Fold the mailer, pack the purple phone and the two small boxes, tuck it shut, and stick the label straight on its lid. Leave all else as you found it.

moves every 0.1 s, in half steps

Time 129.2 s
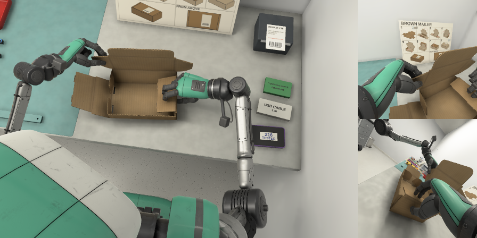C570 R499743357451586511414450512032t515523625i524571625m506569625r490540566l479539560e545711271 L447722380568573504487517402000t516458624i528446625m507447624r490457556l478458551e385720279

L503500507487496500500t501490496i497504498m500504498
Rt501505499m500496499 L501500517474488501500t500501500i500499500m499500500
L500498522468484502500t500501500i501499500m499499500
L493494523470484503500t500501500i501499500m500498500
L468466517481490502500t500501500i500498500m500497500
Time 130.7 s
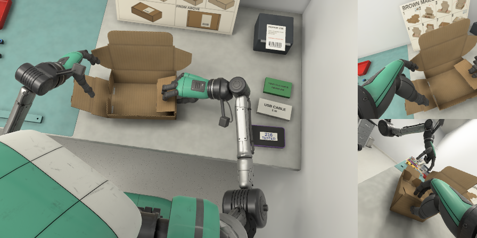C570 R499743358451586511414450512032t515524625i524571625m506571625r490540566l479539560e545711271 L443719363534594498501497400096t515508624i524398625m507397626r490460566l479461559e380717282

R503498496510498511500t500502499 L535532475501498539500i500494498
R505494496513498514500 L535532475501500539500i500497499
R505492496513498514500 L536534478500500538500
R503490496513496514500 L539548495493500532500
R503492496510496513500m500498500 L541558512484500523500
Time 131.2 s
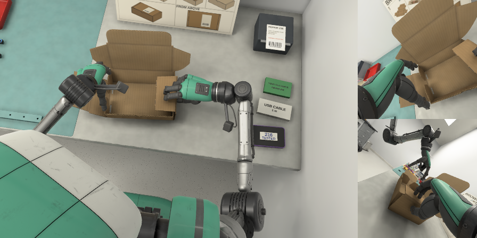C570 R500741357442579517420440505030t515524624i524571625m506567624r490540566l479539560e543712269 L450727359506600498503497400096t515512623i524394624m507394626r490460566l479461559e386717289

R502496499506498508500m500499500 L527544516486500513500
Rm501500500 L512518507
Rt500501500m501501500
L499498498499500498500
Rm500502501
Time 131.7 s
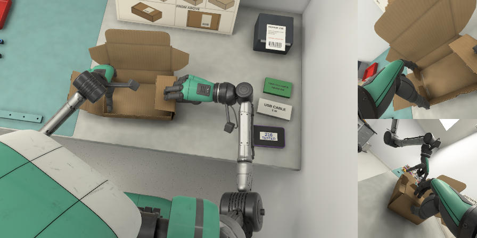C570 R500740357439577519422437502030t515525624i524571625m507568624r490540566l479539560e543712269 L453733360500600491503491400096t515512623i524394624m507394626r490460566l479461559e391716292

Rt500499500
hold
Ri500499501m500501501
Rt500499500
hold
Ri500499500
Rm500500499
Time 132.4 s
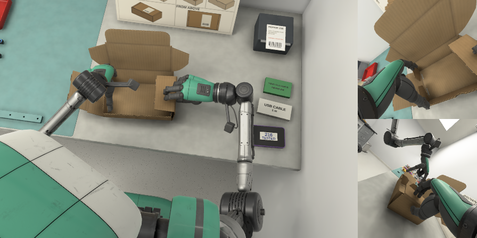C570 R500740357439577519422437502032t515524624i524571626m507570626r490540566l479539560e543712269 L453733360500600491503491400096t515512623i524394624m507394626r490460566l479461559e391716292

Ri500499499
hold
Ri500499499
hold
Ri500499500
L496500502
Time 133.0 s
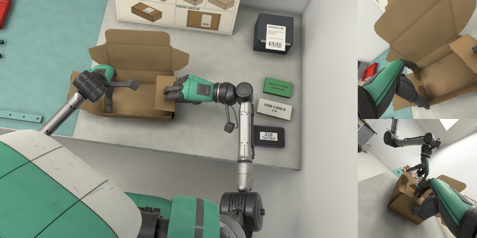C570 R500740357439577519422437502032t515524624i524570625m507570625r490540566l479539560e543712269 L453733360500600491503491400096t515512623i524394624m507394626r490460566l479461559e391716292

L486504509500504500500
L477510513500506500500
L481514511
L493512503500502500500
L500510500
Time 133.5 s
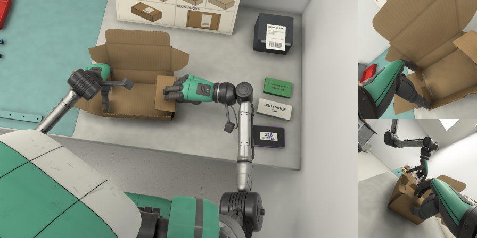C570 R500740357439577519422437502032t515524624i524570625m507570625r490540566l479539560e543712269 L450735362500600491500491400096t515512623i524394624m507394626r490460566l479461559e389716291

L501510497
L498512492
L499514483
L499514479
L499514479
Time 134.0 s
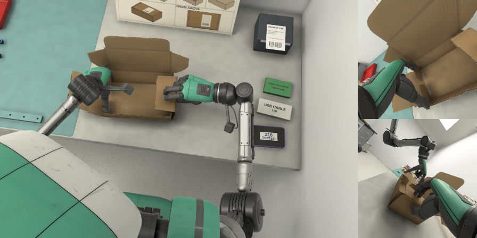C570 R500740357439577519422437502031t515524624i524570625m507570625r490540566l479539560e543712269 L450737360500600493500493400096t515512623i524394624m506393625r490460566l479461559e387717289

L498516481
L499516483
L499514489m500499500
Ri500500501
hold
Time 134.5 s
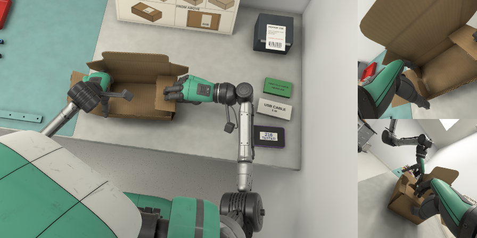C570 R500740357439577519422437502031t515524624i524570625m507570625r490540566l479539560e543712269 L450738357500600494500494400096t515512623i524394624m507392624r490460566l479461559e386718287

Lm499502502
hold
hold
Lm500503502
Ri500500499
hold
